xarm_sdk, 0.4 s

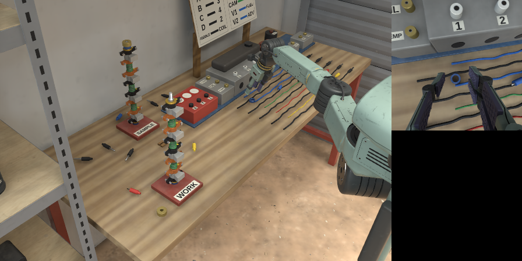R 928 -369 785, 37 -6 -93, 0 -100 7, 46. Base. Camera -54 735 1674, 62 -50 -61, -63 -78 0
arm.set_servo_cartesian([928.1, -368.6, 784.7, 176.0, -21.8, 1.7])
arm.set_gripper_position(326)
base.move(0.0, 0.0, 0.0)

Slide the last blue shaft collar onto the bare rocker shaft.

arm.set_servo_cartesian([929.8, -368.1, 773.2, 175.6, -22.3, 1.8])
arm.set_gripper_position(283)
base.move(0.0, 0.2, 0.0)
